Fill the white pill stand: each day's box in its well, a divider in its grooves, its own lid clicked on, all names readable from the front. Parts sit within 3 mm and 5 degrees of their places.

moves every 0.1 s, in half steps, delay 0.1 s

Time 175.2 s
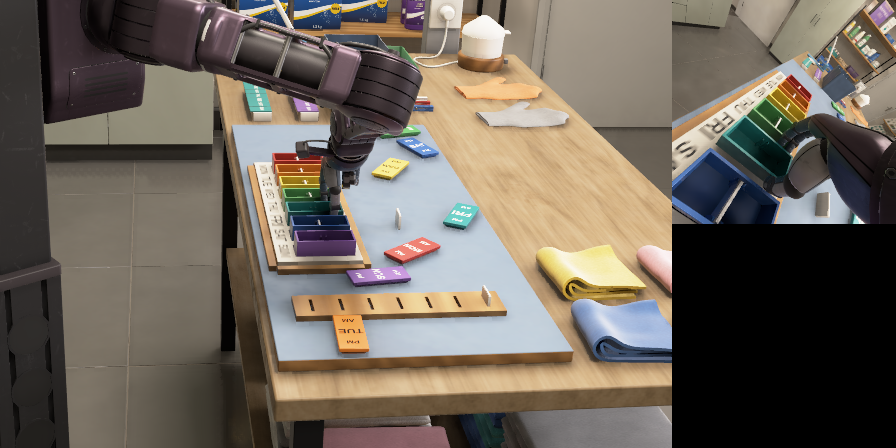C524 R507678668500600500483500599041t513513604i520566605m505565605r491536547l482535543e521603587

R499466502r500500501l500500501
R497460500m500501500r500499503
R497468500m500499500l501498503
Rr500497503l501498504
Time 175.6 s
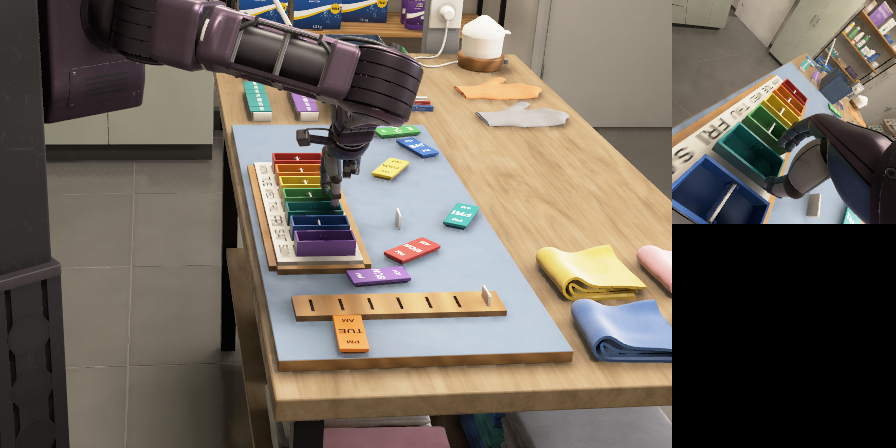C524 R507672668500600500483500599042t513512604i520566605m505567605r491536548l482535544e521601586

Rr500498503l500499503
Rr500498503l500500502
Rr500500502
Rr500500502l500500501
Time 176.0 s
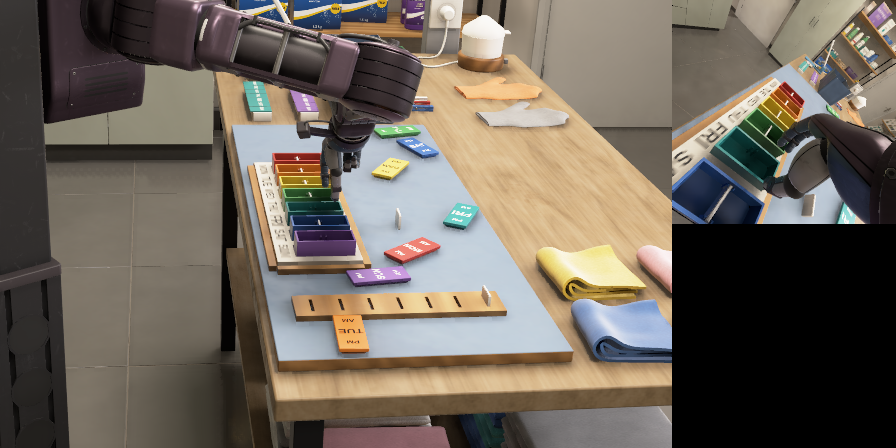C524 R507670668500600500483500599041t513512604i520566605m505566605r491533552l482533547e521600585

Rl500500501
Rl500500501 B498500496
Rr500501501l500500501 B492498483
B484497465
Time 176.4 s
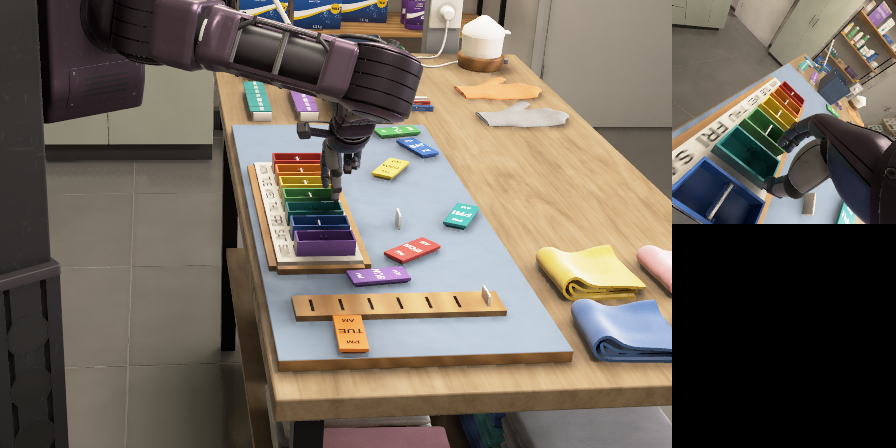C524 R508670667500600500484500599041t513512604i520566605m505566605r492533554l482533549e520600585

Rr500501501l501500501 B477496449
R494496495 B472495439
B470495436
B472495440
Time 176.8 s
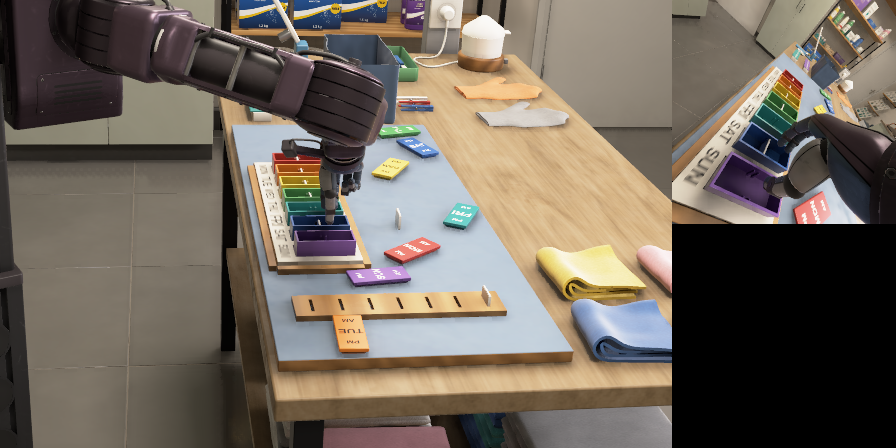C524 R506670638500600500502500600041t513512604i520566605m505566605r492534555l482533550e503600554

B477496449
B484497463
B492499480
hold
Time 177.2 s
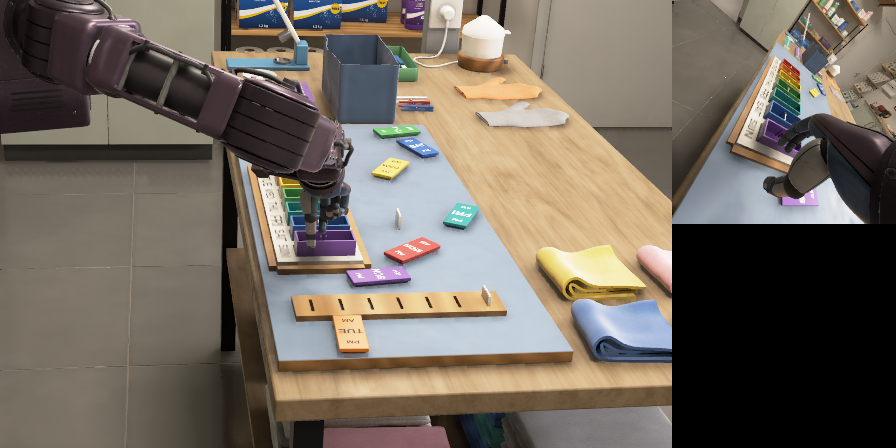C524 R502670621500600501513499599041t513512604i520566605m505566605r492534555l482533550e491600539

hold
hold
hold
hold
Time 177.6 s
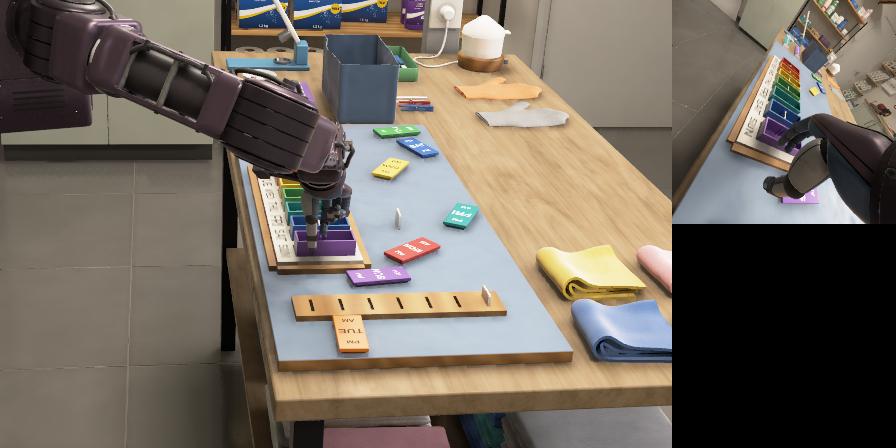C524 R502670622500600500513500599041t513512604i520566605m505566605r492534555l482533550e490600538

hold
hold
R508500516500510500500t500501500i500499500m500499500
R518500533500522500500t500504500i499498500
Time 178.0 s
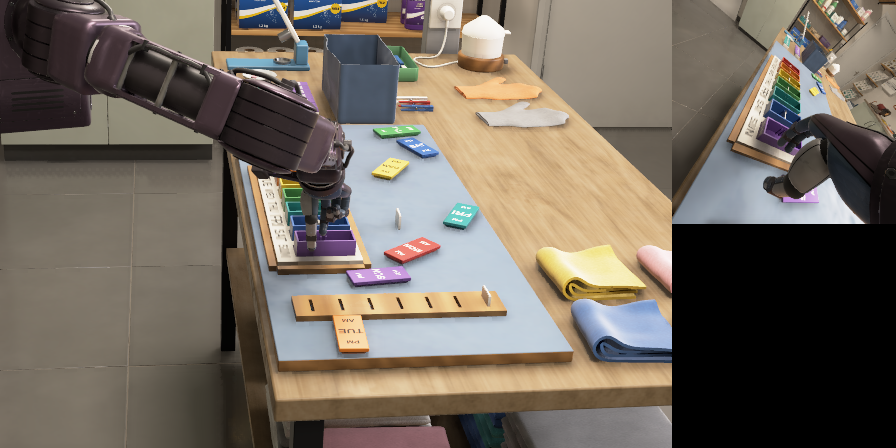C524 R502670622500600500514500599041t513512604i520566605m505566605r492534555l482533550e490600538

R531500558500540500500t500505500i500495500m500496500
R544500578500554500500i500498500m500499500
R553500590500562500500t500508499i500496500m500496500r500500498l500500499
R555500594501566498500t500504500i500495500m500496500r500500501l500500501
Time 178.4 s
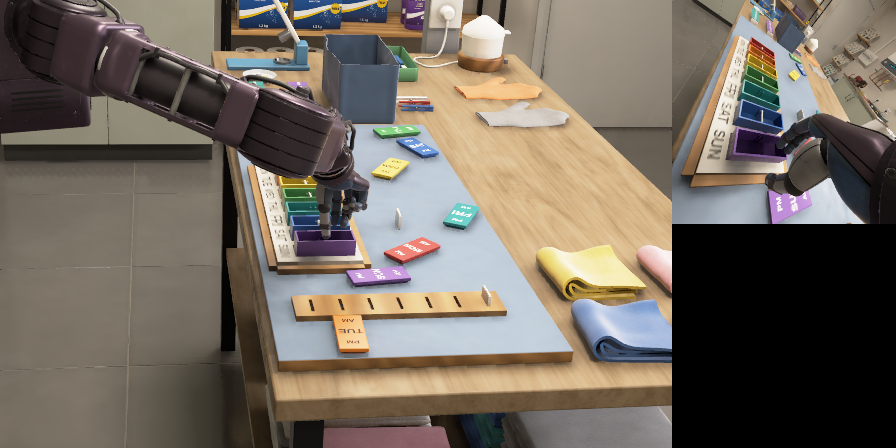C524 R511670636499600500547500588032t513518604i520562605m505563605r492534555l482533550e495607551

R555500596501568498500t500503500i500495500r500500501l500500501
R555500596500568497500t500502501i500495500m500496501r500500501l500500501e517530620
R555500594498566499500t500503501i500495500m500496501e510522627
R555500594500566497500t500504500i500495500m500495500e499520634
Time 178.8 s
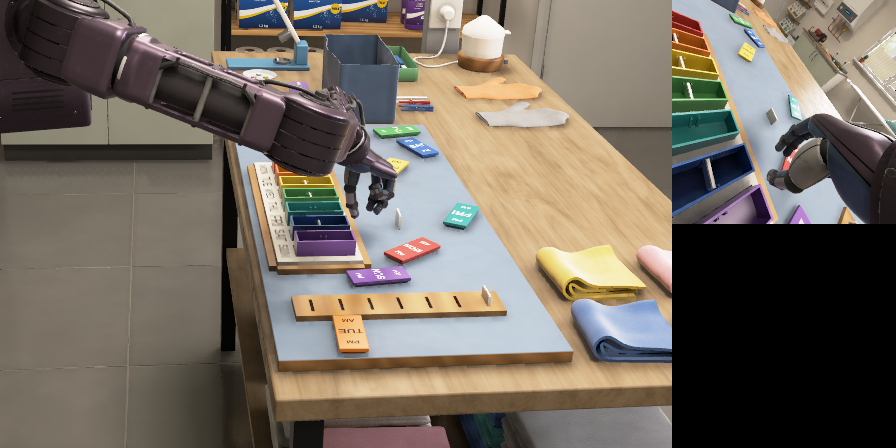C524 R522671653499600500579501562024t513522605i520557605m505559605r492534556l482533551e498612568

R553508592500566497500t500501500i500499500m500499500e487516638
R550516587500562497500t500506498i499496499m500496499r500500499l500500499
R537518570500548497500t499500500i500499500m500499500r500500499
R524518548501532498500t500505499i500497499m500497499
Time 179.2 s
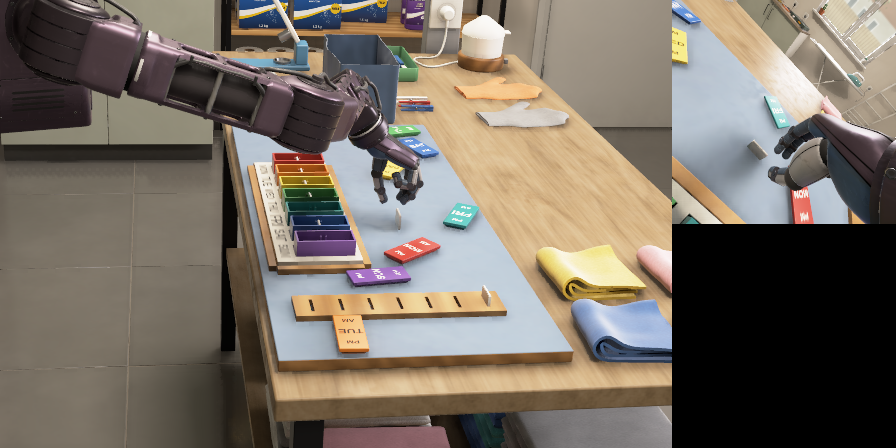C524 R533673670499600500597501522015t513526604i520552605m505554605r492534555l482533550e497616596

R510512523501518498500t501509497i500495498m500496498r500500498l500500498
Rt500499500i500501500m499500500r500500501l500500501
Rt500501500i500499500m500499500r500500501l501500500
Rt500505499i499498500m500497499r500500498l501500499
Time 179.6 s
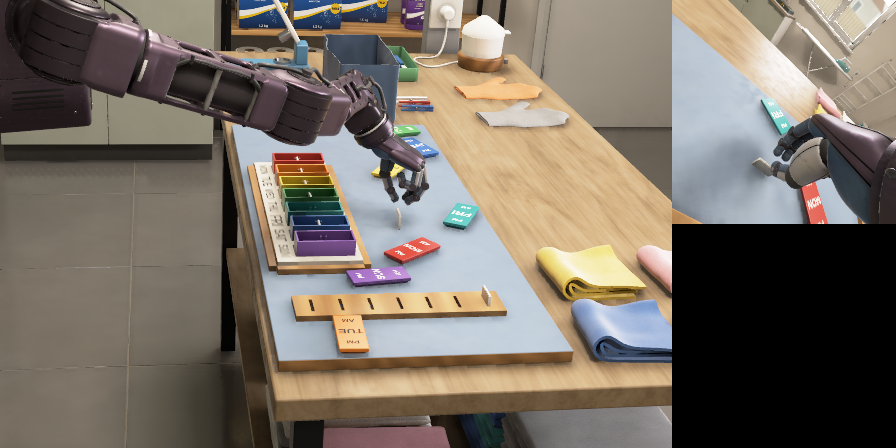C524 R535675675499600500599500511009t513530603i520550604m505552604r492534555l482533549e493617607

Rt501511497i499494499m500494498
Rt499495501i500503501m500501501r500500501l500500501
Rr500500502
R498500499
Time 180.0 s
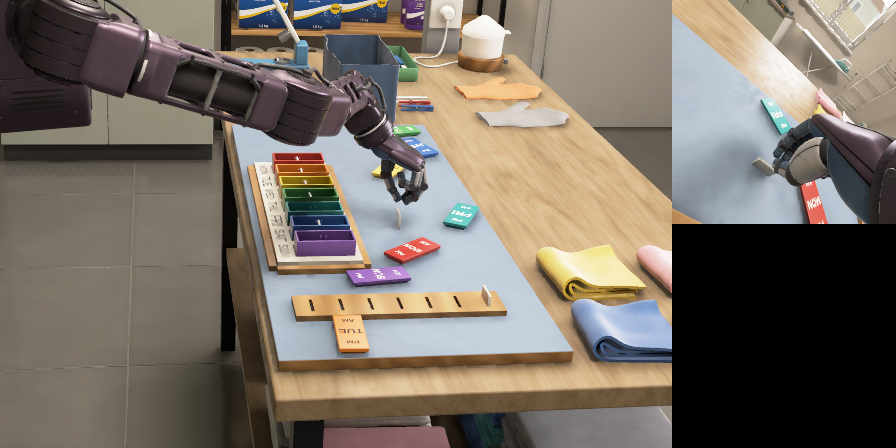C524 R535675675500600500599500512005t513532603i519549605m505550604r492534554l482533549e493617607

Rt500496501r500500501
hold
hold
R499512502498498499500
R500524503
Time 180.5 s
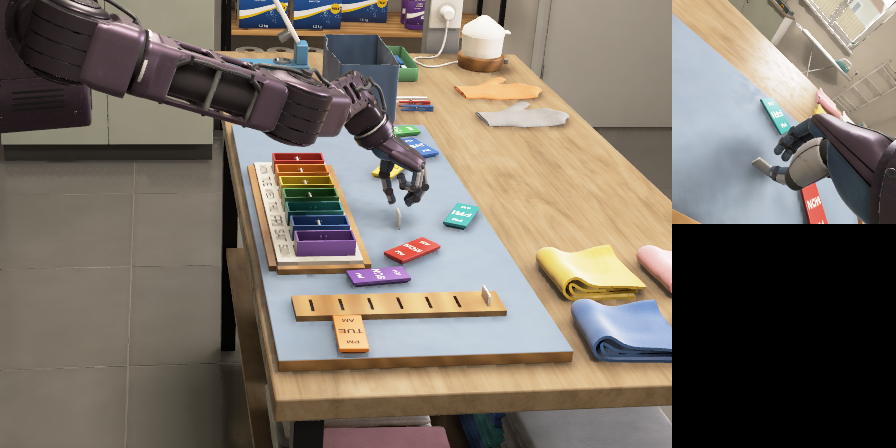C524 R535675675500600500599500512014t512526604i520552605m505552605r492534556l482533550e492618607

R498528503
R496524502
R497516500
R498508499
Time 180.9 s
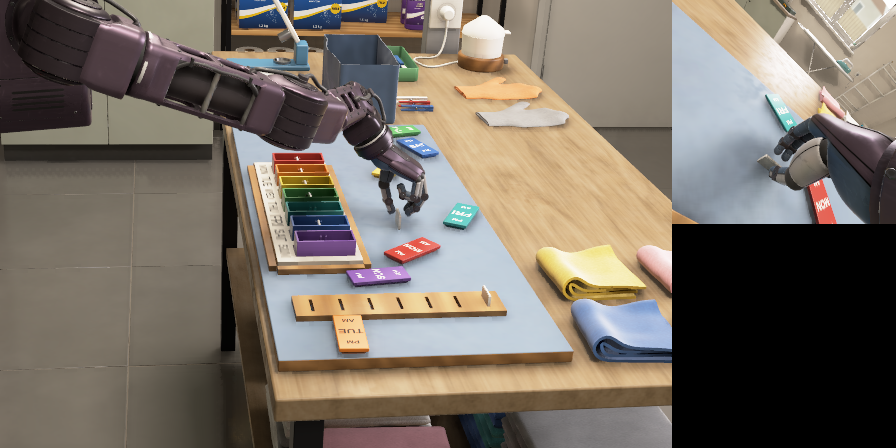C524 R535680675500600500599500513014t512526604i520552605m505552605r492534556l482533550e491620609

R497502500
hold
Rt500505500i500495500m500495500
hold
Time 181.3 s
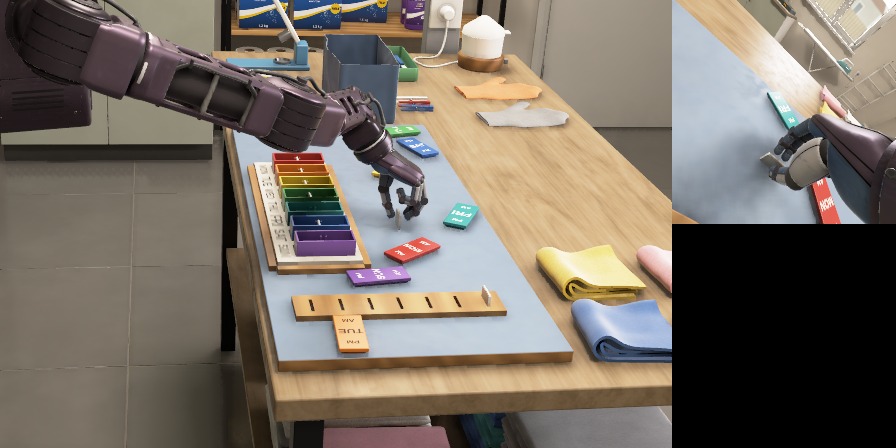C524 R536682675500600500599500512014t512526604i520552605m505552605r492534556l482533550e490620609

Rt500505500i500495500m500495500
Rt500504500i500495500m500495500
Rt500504500i500495500m500495500
Ri500495500m500495500
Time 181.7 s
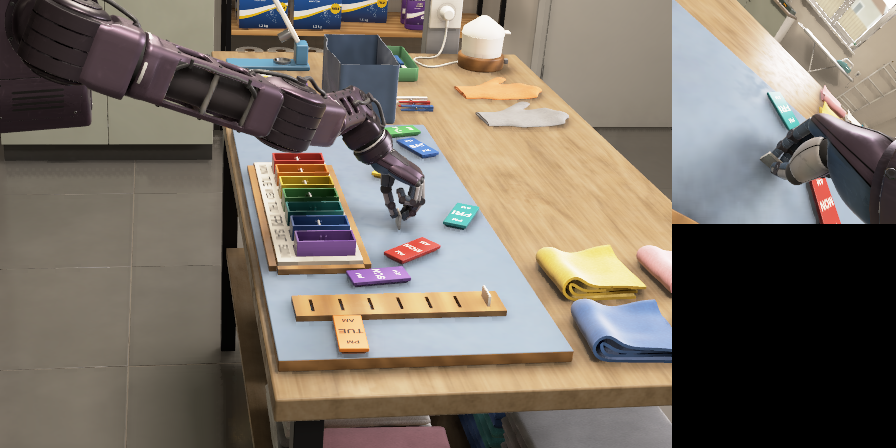C524 R536682675500600500599500512002t512531605i520545606m505545606r492534556l482533550e490620609

Rt501505498i500498499m500499499r500500499l500500499
Rt501507497i499498498m500499498r500500497l500500498
Rt501509497i499497498m500497498
Rt501510498i500497499m499495498l501500498
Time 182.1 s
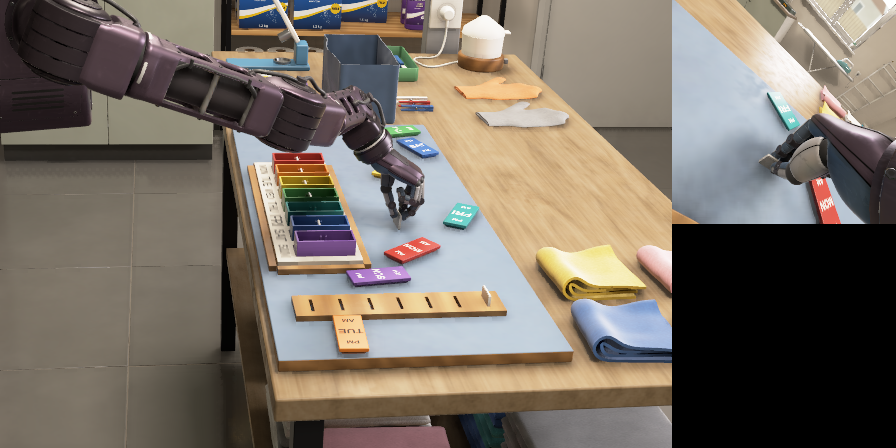C524 R536682675500600500599500512000t512531604i520543606m506545605r492534554l482533549e490620609

R497500500t501509498i500498499r500500498l501500498
hold
hold
Rt502509497m500495498r500501498l500501499
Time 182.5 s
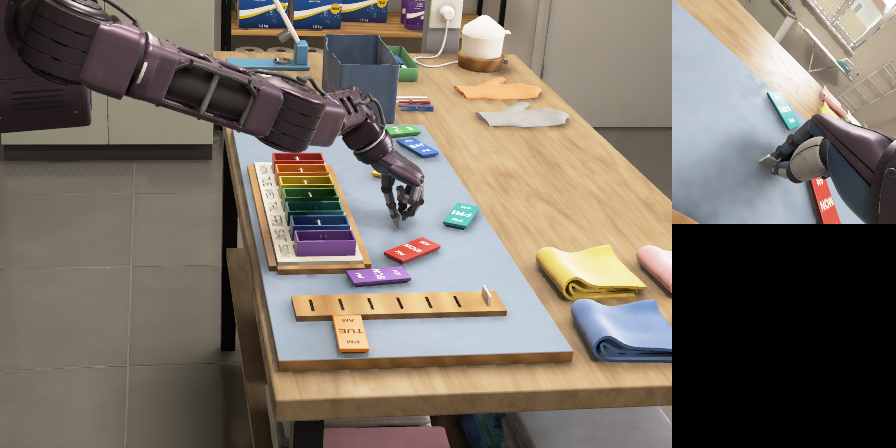C524 R535682675500600500599500512000t512531605i520542606m505545606r492534552l483533547e490620609

R497498500
R497486500
R496472499
R484454495
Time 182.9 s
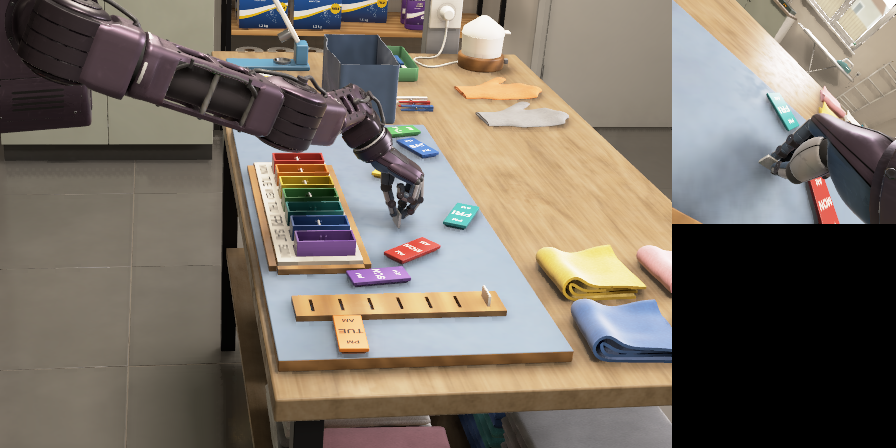C524 R535680675500600500599500513000t512531605i520542606m505544606r492534550l482534546e491620609

R466444492e525464474
R435446486500502500500e529450472
R410456480500504500500e528440476
R395476477499504502500e522430491
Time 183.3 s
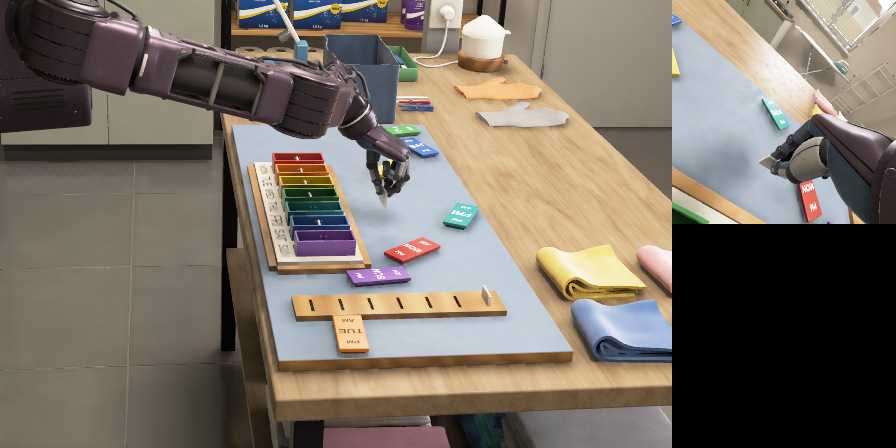C524 R526670673501600500599499512000t512531605i520542606m505544606r492534550l482534546e495613604

R396492475499504502500e514420508
R404500475499504502500e504428525
R416504479499504502500e496438532
R445506486e495460524
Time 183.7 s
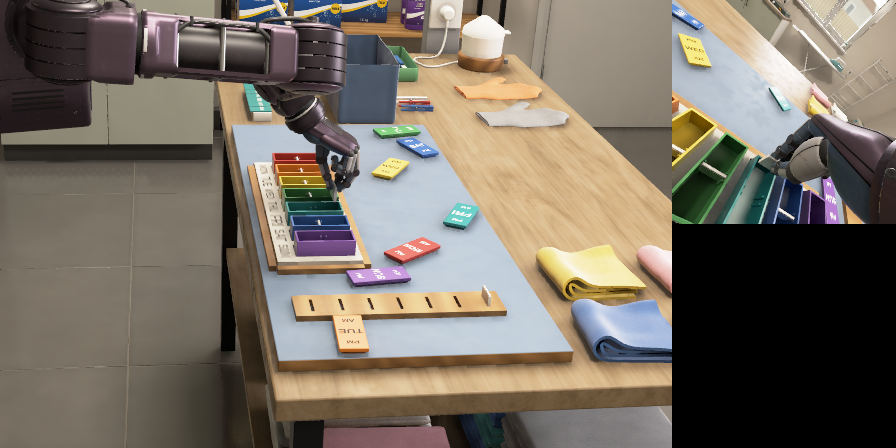C524 R507668668501600501600499509000t512531605i520542606m505544606r492534550l482534546e498599604

R472508494e495478516
R490506497
R496502499499502502500
hold
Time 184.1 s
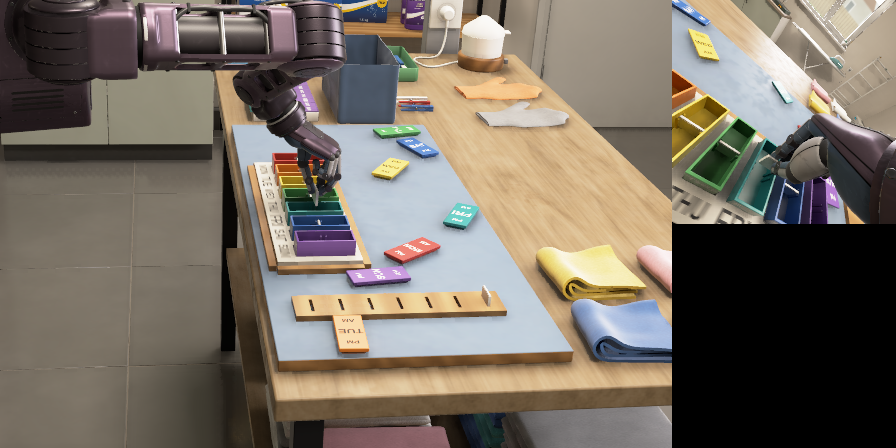C524 R502670667500600500600500508000t512531605i520542606m505544606r492534550l482534546e497594608

Rt503510497l500500499
hold
R497502500
R497504500500504500500e497498508
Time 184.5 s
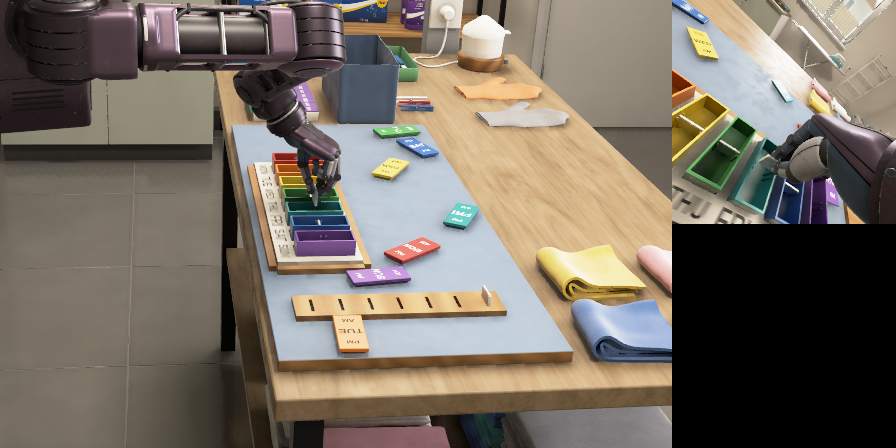C524 R501670667500600500600500508000t513531605i520542606m505544606r492534550l482534545e497594608

R497510500e495494514
R496518502e494496515
R498522503e494504515
R499524502
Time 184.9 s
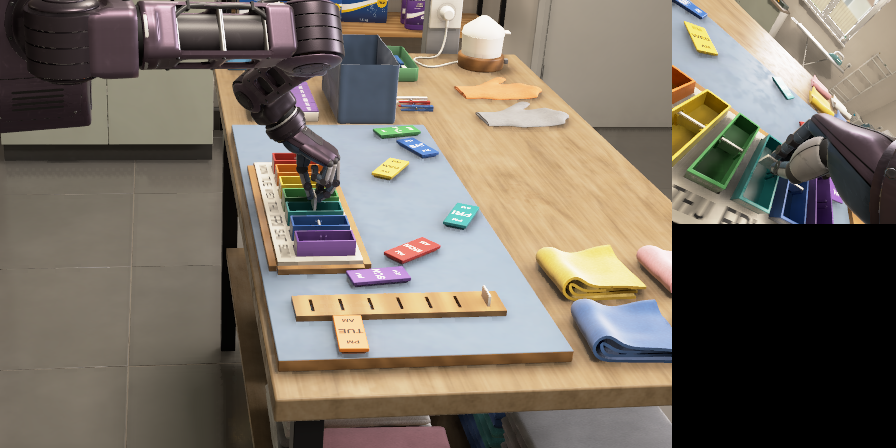C524 R501673667500600500600500506000t513531605i520542606m505544606r492534550l482534545e496593610

R498526499
R497524500
R497520500
R497514500
